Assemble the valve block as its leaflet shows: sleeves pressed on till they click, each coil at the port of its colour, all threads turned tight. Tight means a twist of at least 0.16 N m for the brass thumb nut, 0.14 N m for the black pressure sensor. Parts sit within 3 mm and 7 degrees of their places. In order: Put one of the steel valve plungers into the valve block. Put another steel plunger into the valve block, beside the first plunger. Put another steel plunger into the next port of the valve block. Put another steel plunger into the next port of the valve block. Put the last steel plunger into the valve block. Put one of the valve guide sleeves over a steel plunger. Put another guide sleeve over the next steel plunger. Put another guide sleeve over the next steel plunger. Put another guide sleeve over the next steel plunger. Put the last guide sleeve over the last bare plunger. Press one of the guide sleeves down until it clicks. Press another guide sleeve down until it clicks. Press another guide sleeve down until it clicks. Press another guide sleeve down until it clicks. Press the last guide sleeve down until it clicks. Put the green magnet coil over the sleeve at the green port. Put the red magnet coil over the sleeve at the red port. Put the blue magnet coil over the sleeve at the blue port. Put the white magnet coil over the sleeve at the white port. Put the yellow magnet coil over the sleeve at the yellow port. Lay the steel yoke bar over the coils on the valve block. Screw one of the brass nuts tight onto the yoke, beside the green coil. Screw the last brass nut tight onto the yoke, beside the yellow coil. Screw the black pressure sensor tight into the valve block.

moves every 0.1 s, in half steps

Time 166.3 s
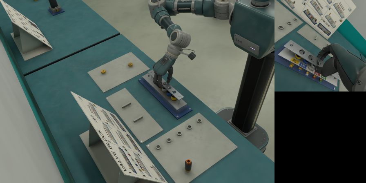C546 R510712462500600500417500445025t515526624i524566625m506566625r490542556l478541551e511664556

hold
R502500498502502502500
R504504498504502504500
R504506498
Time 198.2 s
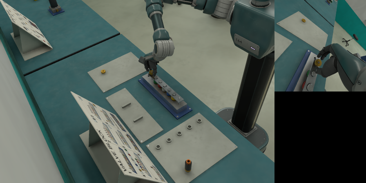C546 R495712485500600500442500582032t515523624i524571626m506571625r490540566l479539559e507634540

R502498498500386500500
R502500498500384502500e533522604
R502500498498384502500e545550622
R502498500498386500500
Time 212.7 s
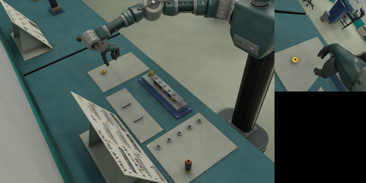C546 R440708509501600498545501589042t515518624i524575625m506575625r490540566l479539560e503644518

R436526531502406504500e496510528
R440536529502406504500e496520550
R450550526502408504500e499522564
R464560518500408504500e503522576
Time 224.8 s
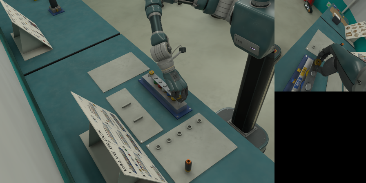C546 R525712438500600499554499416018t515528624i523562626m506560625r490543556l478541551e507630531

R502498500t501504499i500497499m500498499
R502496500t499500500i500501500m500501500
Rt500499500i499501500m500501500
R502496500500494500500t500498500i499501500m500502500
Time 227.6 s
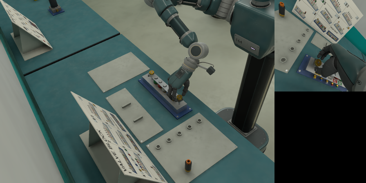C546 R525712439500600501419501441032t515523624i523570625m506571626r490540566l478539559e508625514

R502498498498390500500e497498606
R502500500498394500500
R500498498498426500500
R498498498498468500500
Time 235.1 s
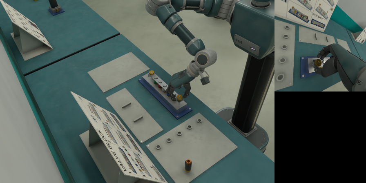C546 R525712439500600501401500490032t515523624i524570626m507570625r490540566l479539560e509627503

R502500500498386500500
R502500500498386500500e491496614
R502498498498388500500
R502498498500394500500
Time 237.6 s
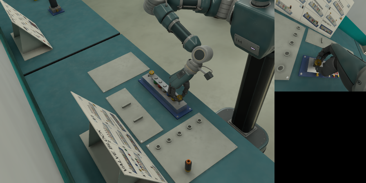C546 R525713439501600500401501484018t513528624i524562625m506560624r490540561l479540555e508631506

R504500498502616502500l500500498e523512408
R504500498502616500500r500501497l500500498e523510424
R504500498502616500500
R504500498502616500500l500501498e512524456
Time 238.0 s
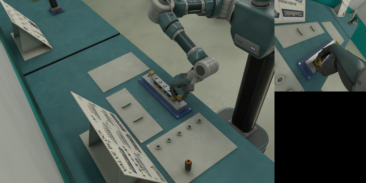C546 R525713439500600500422500562018t514528624i524562625m506561624r490541558l479540553e512633490

R502500498502616500500e514508466
R502500498500616500500t505516495i498490497r499501499
R502498496500618500500e498516496
R500498498500618498500
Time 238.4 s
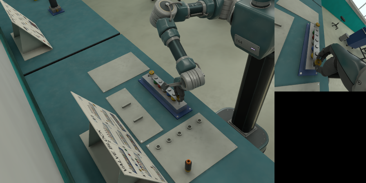C546 R525713439500600500493500600018t515529624i524563625m506561625r490542557l478541551e513636486

R500500498500616498500t504516496r500502499l500501499
R500498498500616500500
R498498498500618500500
R498498498500618500500
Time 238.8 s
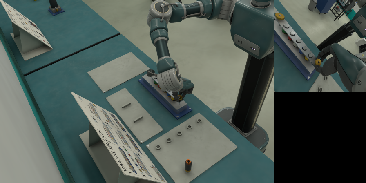C546 R525713439500600500569500572018t515529624i524563625m506561625r490543556l478542550e509640494

R498498498500618500500
R498498500500616500500
R498498500498616500500
R498498500498618500500
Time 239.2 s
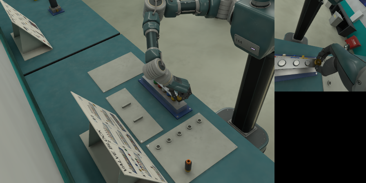C546 R525713438500600500600500498018t515529624i524563626m506561625r490543556l478542550e505641511

R500498500498618500500
R500500500500618500500
R500500500500614500500e517436562
R502498500498580500500
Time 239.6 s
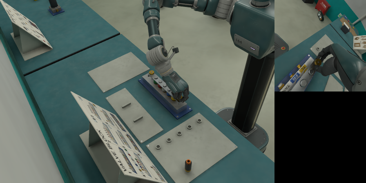C546 R525713438500600501566501425018t515529624i524563626m506561625r490543556l478542550e506632528

R502498500
R502498500498508500500
Rt502514496m500494498
Rt501509498i499492498m500496499
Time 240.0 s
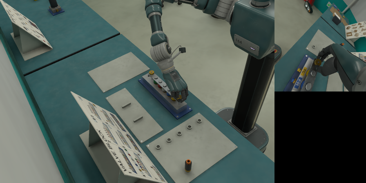C546 R525713438500600500554500416018t515528624i524563626m506561625r490543556l478542550e507628530

Rt500504499i500497499m500498499
R502496500t501500500i500501500m500500499
Rt500499500m500501500
R502498500500498500500t500498500i499501500m500501500
R502498500500464502500t500498500i500502500m500502500
R502498500500418502500t500496500i500505500m500505500
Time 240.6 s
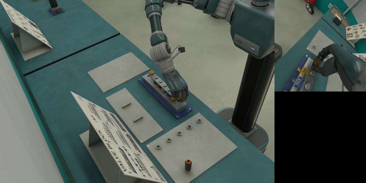C546 R525712439499600500561500421024t515526625i524566626m506563625r490543556l478542550e506631530

R502500498500392500500t500497500i500506500m500508500r500500503l500499501
R504500498500386498500i500503500m500507500r500498506l501498505
R506498498500384500500m500503500r500497507l501497505
R506498500500384500500r500499504l501499506
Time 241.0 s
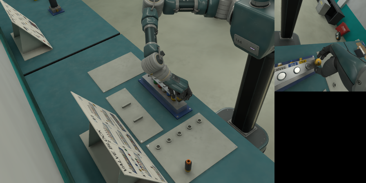C546 R525712438500600499599500489033t515523624i524570626m506571625r490541561l479540555e504641515

R504500500500384502500r500500502
R502500500500384502500r500500502l500500503e521502404
R502500500502384502500
R504500500502384502500r500500502
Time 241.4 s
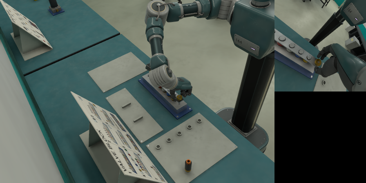C546 R525712439501600499575500566033t515523624i524570626m506571625r490541564l479539559e508642496

R504500500500384502500r500499501e525486442
R502500500500384504500r500499501
R502500500500386504500
R502500500500386502500e514472482
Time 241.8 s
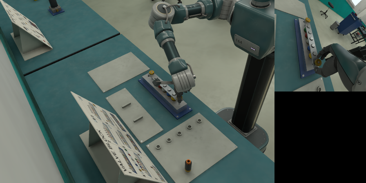C546 R525712439501600500502500600033t515523624i524570626m506571625r490540566l479539559e512639487

R502500500500384502500
R502498500500384502500
R502498500500386502500
R502500500498386502500
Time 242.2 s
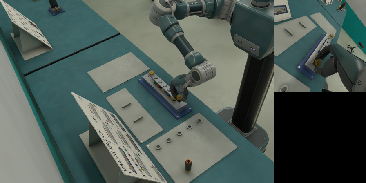C546 R525712439501600501427500568033t515523624i524570626m506571625r490540566l479539559e513633489

R502500500498386500500e490466552
R502500500500386500500
R502498500500386502500
R502498500498384500500
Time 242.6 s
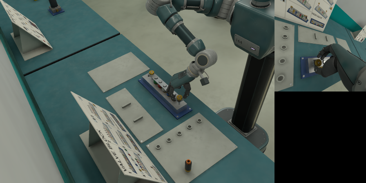C546 R525712439500600501400500492033t515523624i524570626m506571625r490540566l479539559e510627502

R502498498498384500500e483492612
R502500500500386500500
R502500498500390500500e497496604
R500500498498394500500
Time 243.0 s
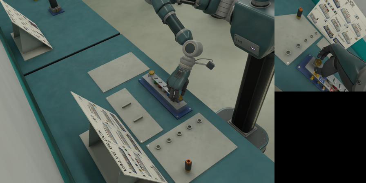C546 R525713439500600502438501421033t515523624i524570626m506571625r490540566l479539559e508625523

R500496498496422500500
R500496498498462498500
hold
R500500498
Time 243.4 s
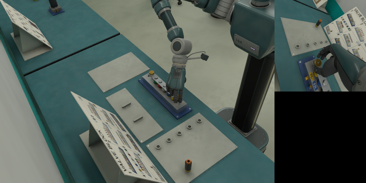C546 R525712439500600501470500404033t515523624i524570626m506571625r490540566l479539559e509623530

Rt500501500i500498499
Rt500505500i500493499m500495500
R502502500t500505500i500494500
Rt500505500m500495500
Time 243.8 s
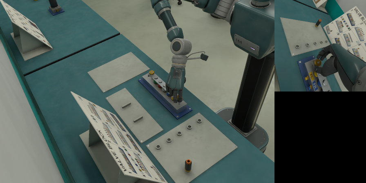C546 R525712439500600500470500405025t515526625i524565625m506567625r490540566l479539559e509624530

Rt499500500i500495500m500495500
Rt500499500i500496500m500495500
Ri500499500m500495500
Rm500495500
Rt500504499i499497499m500500499
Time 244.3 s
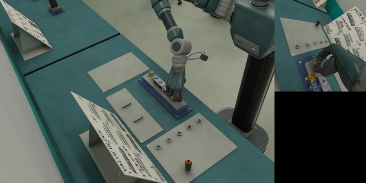C546 R525713438500600500470500405021t515526624i524563626m506561625r490540566l479539559e509624530

Rt500510498i499493498m500498498r500500499l500500499
Rt501514497i499491498m500495498r500500497l501500497
R502500500500526500500m500494498e490528500
R502500500500564500500r500500497l501501497
R502502500500594500500t502514496i498491497m500494497r500500497
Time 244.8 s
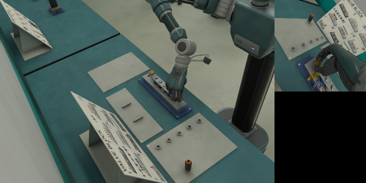C546 R525713439501600500443501418019t514528624i525562626m506561625r490540562l479540556e507628529

R504502500500608502500t502515496i498490497m500493497l500500498
R504500500502612502500t503517495i498490496m499493497r500500497l500500498e505506388
R504500500502614500500l500500498
R504502498502616500500t503518495r500501497l500501498e521502388
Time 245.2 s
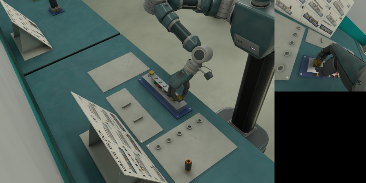C546 R525713439501600500401501484018t514528624i524561625m506560625r490540559l479540553e507631508

R504500498502616500500l500501498
R504500498502616500500
R504500498502616500500t504517495r500501499l500501499
R504500498502616500500
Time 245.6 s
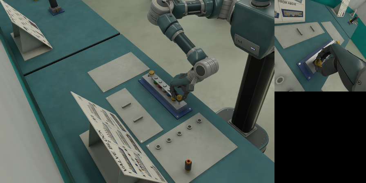C546 R525713439500600500422500562018t513528624i524561625m505560625r490541557l478541551e511635492

R502500498502616500500
R502500498500616498500t505517495i498490497r499501499
R502500498500616498500
R500500498500616498500
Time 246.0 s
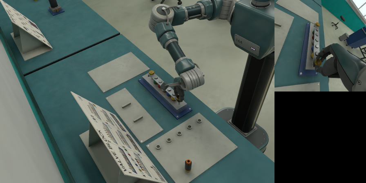C546 R525713439500600500493500600018t514528624i524562625m505560625r490542556l478542551e511642488

R500500496500616500500
R500500496500616500500
R498500498500618500500
R498498498498618498500
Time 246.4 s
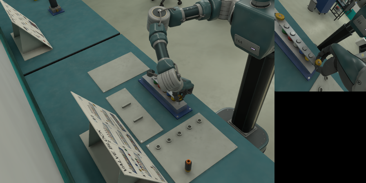C546 R525713439500600501569500572018t515528624i524562626m505560625r490542556l478542551e508647494

R498498498498618500500e477502576
R498498498498616500500
R498498498498616500500
R498498500498618500500
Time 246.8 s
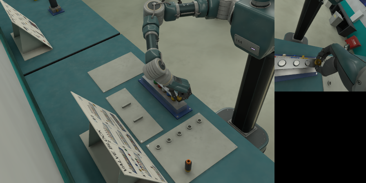C546 R525713438500600501600500498018t515529624i524562626m505561625r490542556l478542551e504647511

R498500500498618500500
R498500500498616500500
R498498500498612500500
R498498500498600500500e513448562
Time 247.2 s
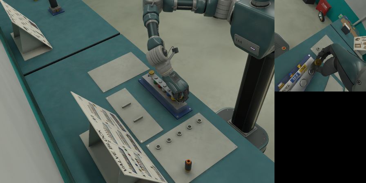C546 R525713438500600501568501426018t515529624i525562626m505561625r490542556l478542551e504643530

R500498500498560500500
R500498500498522500500
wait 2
Rt502511497i498491497m500494497r500501500
R502496500t501503499i499497499m500498499r500501500
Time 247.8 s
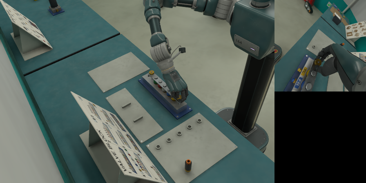C546 R525713438501600500554500416018t515529624i524563626m505561625r490543556l478542551e505638534

Rt500499500i500501500m500501500r500499500
R500496500498494502500t500499500i500501500m500501500r500499500
R500496500498458502500t500498500i500502500m500502500e492534486
R502496498500418502500t500498500i500502500m500502500
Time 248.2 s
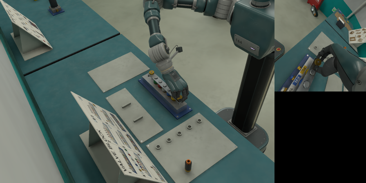C546 R525712439500600500569500428023t515527624i525566626m505564625r490542556l478542551e505640533

R502498498500396500500t500495500i500506499m500507499r500500502l500499501
R504500498500388500500t500497500i499506499m501507499r500500504l500499503
R504500500500388500500i499503499m501505500r500499503
R504498498500388500500r500499506l501499506
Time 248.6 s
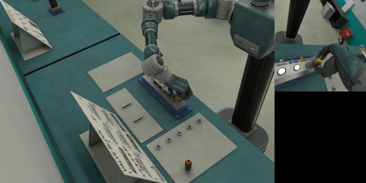C546 R525712439500600499600500499033t515523624i524571625m506571625r490541560l478540554e503648516

R502498500500388500500i500499500
R502500500500386502500m500499500r500500504l500500503
R502500500500386502500r500500502l500500502
R504500500500388502500r500500502e527466422
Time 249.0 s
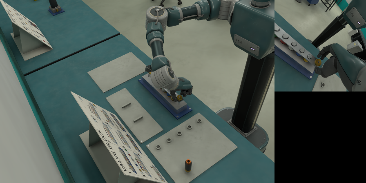C546 R525712438502600499569500572032t515523624i524571625m506570625r490541565l478540559e507649498

R504500500500388504500e535428426
R502498500500388504500e535428440
R502500502500388502500
R500500502500388502500
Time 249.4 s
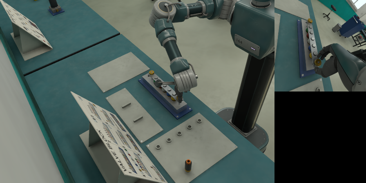C546 R525712439501600500496500600032t515523624i524571625m506570625r490541566l478540559e513637487

R500500500500388502500e510472494
R502500500500388502500
R504500500500388502500
R502498500500388500500
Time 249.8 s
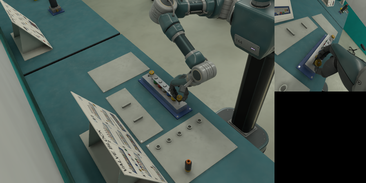C546 R525713439500600500424500565032t515523624i524571625m506570625r490541566l478540559e514631488

R502498500500388500500e492468544
R502498500498388500500e483480562
R502498500498388500500
R502500500498394502500
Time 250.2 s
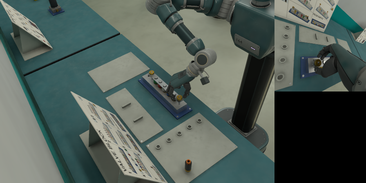C546 R525712439500600501401501490032t515523624i524571625m506570625r490541566l478540559e510626500

R502500500500430502500
R504500498500472500500
hold
R502498498
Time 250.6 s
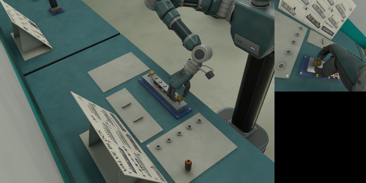C546 R525712438500600501405500468032t515523624i524571625m506570625r490541566l478540559e509626508

Rt500501500i500499500m500498500
R500500502t500504500i500496500m500496500
R500504500m500496500
Rt500504500i500496500m500496500
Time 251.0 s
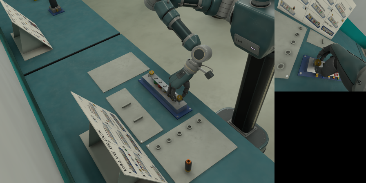C546 R525713439500600500405500469026t515526624i524567625m506566625r490541566l478540559e509626508

Rt500499500i500496500m500496500
Ri500496500m500496500
Ri500496500m500495500
Ri500496500m500495500
Ri500495500m500500501
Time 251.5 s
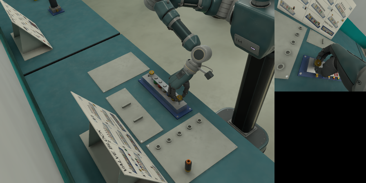C546 R524713439500600500405500469022t515524624i524561626m506561626r490541566l478540559e509626508

Rt500505499i499498499m500498499
R506500500500504500500t501516496i498494497m500493496r500500498l501500498
R504500500500540500500t502525493i498490496m499488494r500500497
R504500500500582500500t502518495i499491497m499491496r500500497l501500497
R504500498502606500500t502518495i499490497m499491496r500500497
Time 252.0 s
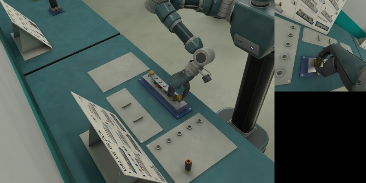C546 R525713439501600500400500497018t514528624i524561625m506560625r490541563l479540557e510628501

R504500498502612500500t503519495i498489497m500490496r500500497l500500498e517524428
R504500498502614500500t503522493i498488496m500489495r500500497l500500498
R504500498502614500500t504525491i497487495m500488494r500500497l500500498
R502500498500614500500t505526491m499487494l500501498
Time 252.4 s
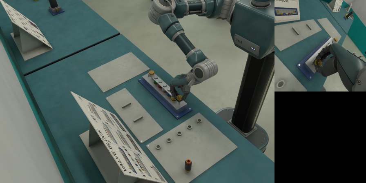C546 R525713439501600500429500570017t513528624i524561625m506560625r490540560l479540554e512634489

R502498498500612500500r500501497l500501498
R502498498500612500500l500501498
R502500498500612500500e494524502
R500500498500614500500t505525491i498486495r500501499l500501499
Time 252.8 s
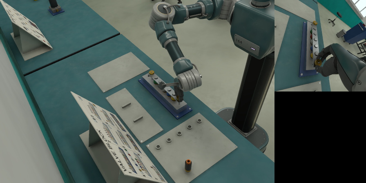C546 R525713439500600500502500600017t514529624i523561625m505560625r490541557l478541552e512640487

R500498498500614500500e490498524
R500498498500614500500
R498498498500614500500r499501499
R498498498498614500500
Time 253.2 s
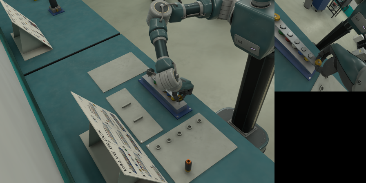C546 R525713439500600501574500568017t514529624i524561625m505560625r490542556l478542551e509640495

R498498498498614500500
R498498498498614500500
R498498498500614500500
R498498498500614500500
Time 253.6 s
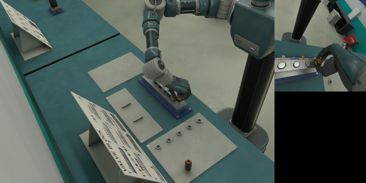C546 R525713439500600501600500493017t512529623i524561625m505561625r490543556l478542551e504641512

R498500498498614502500
R498500498498616502500e509454586
R498498500498610502500t513523492i496485494m500486494
R498498500498574500500
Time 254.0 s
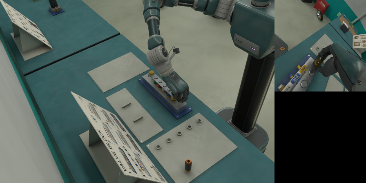C546 R525713438500600501565501424013t507532622i524561625m505558625r490543556l478542551e506632528

R500498502498532500500
Rt516522492i497483493m501492496
R504498506
Rt514518495i498486495m500495497
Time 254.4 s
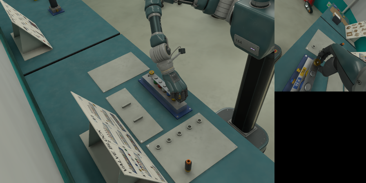C546 R524713438501600500554500416011t508532622i524562625m506556624r490543556l478542551e507629530

Rt505507499i499494499m499497499
R504496506t499500500i499500500m499500500
Rt500498500i499501500m499500500
R504496504t501498500i499501499m500500499
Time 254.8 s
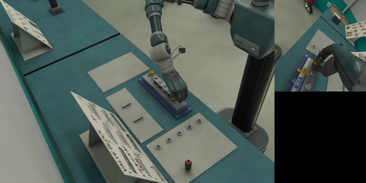C546 R525713438501600500553500415016t506531622i523565626m505559625r490543556l478542551e507628530

R504486500t501497500i500501499m500500499
R504472496500496502500t501495500i500503499m500504499r500500501l500500501
R504472482498470502500t504489501i500510499m501514499r500500503l501498503
R500484468498438502500t506489501i500511500m501517500r500499503l501497504
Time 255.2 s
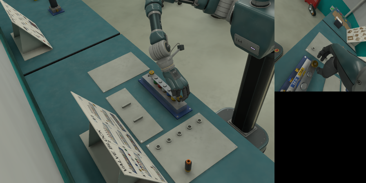C546 R525708436500600499565500424033t510523623i523572625m505569624r490542558l478540553e507628529

R498494462500416500500t506493501m501512501r500498506l500499504
R500496462500406500500t504497501l500500503
R504496466500404500500r500500504l500500503
R506498468500404500500r500500502
